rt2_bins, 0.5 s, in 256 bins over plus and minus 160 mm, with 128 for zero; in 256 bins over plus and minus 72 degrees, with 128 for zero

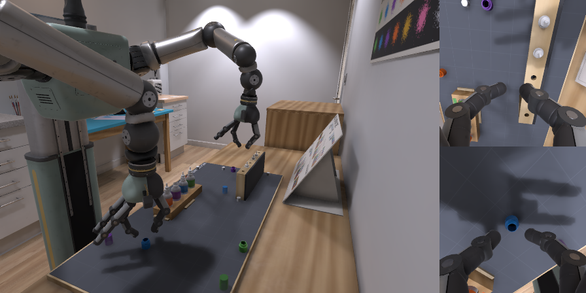R 455 -219 70, -3 -2 -100, -65 -76 4, 28, tips 0 -24 145, 23 103 129, 0 22 146, -23 102 130. L 560 228 179, -7 -1 -100, 100 0 -7, 15, tips 0 17 145, 23 -102 130, 0 -15 146, -23 -102 129. Base. Camera 815 -634 440, -36 89 -29, 92 38 2

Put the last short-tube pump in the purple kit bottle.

0 128 128 128 128 128 128 198 128 128 128 128 128 128 128 128 128 128 128 128 151 152 121 128 128 128 224 128 128 128 128 128 128 128 128 128 128 128 128 128 128 128
